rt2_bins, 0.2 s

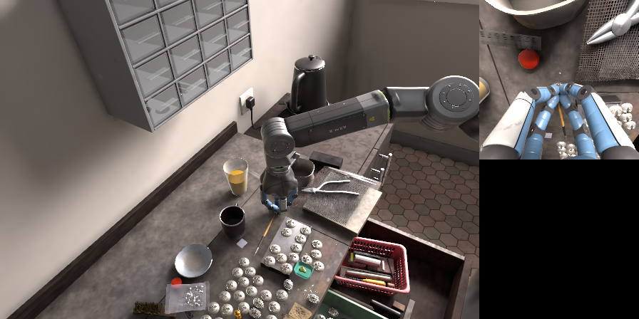R 242 -611 802, 0 0 -100, 70 71 0, 5, tips 0 -10 147, 11 0 147, 0 11 147, -11 0 147. Camera 744 -301 1515, -57 -49 -66, -58 81 -10

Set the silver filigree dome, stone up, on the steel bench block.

0 127 137 128 128 128 128 248 128 128 128 128 128 128 128 128 128 128 128 128
